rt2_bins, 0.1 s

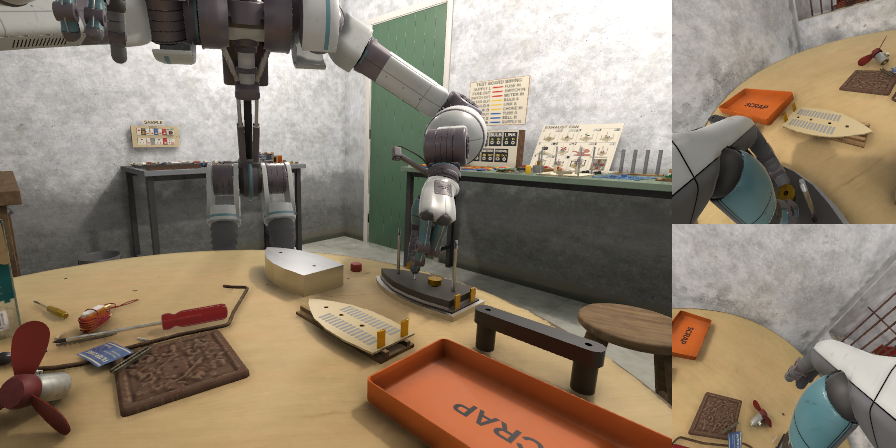R 613 -212 423, 0 0 -100, 100 0 0, 119, tips 21 -14 152, 30 130 154, 6 130 155. L 580 275 67, -7 -24 -97, -97 26 1, 8, tips 22 -38 153, 24 -77 154, 9 -56 79. Base. Camera 1236 -54 291, -95 25 -21, 25 97 0

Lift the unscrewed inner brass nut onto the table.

0 128 128 128 128 128 128 0 128 128 128 128 128 128 128 128 128 130 126 130 128 128 106 255 128 128 128 128 128 128 128 128 128 128 128 128
